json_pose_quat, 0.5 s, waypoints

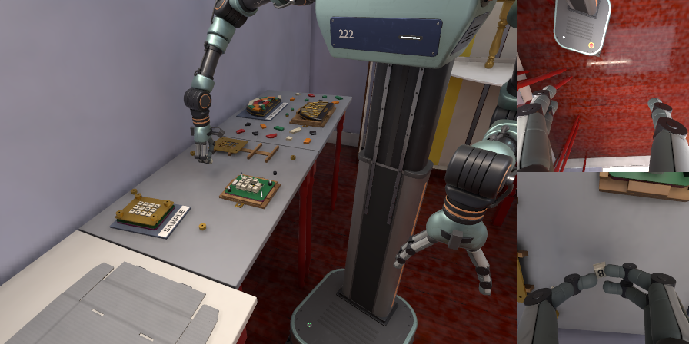R 210 -559 61, -1 0 -100, 89 46 -1, 7, tips 0 -15 130, 12 10 132, -12 7 130. L 263 249 115, 0 0 -100, -21 98 0, 126, tips 0 75 145, 12 -74 147, -12 -74 147. Base. Camera 785 293 621, -59 -61 -53, -69 72 -6
{"right": {"position": [0.210, -0.559, 0.061], "rotation": [0.002, -0.519, -0.855, 0.002], "gripper": 0.007, "thumb": [0.000, -0.015, 0.130], "index": [0.012, 0.010, 0.132], "middle": [-0.012, 0.007, 0.130]}, "left": {"position": [0.263, 0.249, 0.115], "rotation": [0.000, 0.107, -0.994, -0.002], "gripper": 0.126, "thumb": [0.000, 0.075, 0.145], "index": [0.012, -0.074, 0.147], "middle": [-0.012, -0.074, 0.147]}, "base": [0.000, 0.000, 0.000]}

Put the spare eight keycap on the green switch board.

{"right": {"position": [0.198, -0.414, 0.065], "rotation": [0.004, -0.621, -0.784, -0.002], "gripper": 0.000, "thumb": [0.000, -0.012, 0.128], "index": [0.012, 0.005, 0.129]}, "left": {"position": [0.262, 0.249, 0.116], "rotation": [0.000, 0.107, -0.994, -0.001]}}
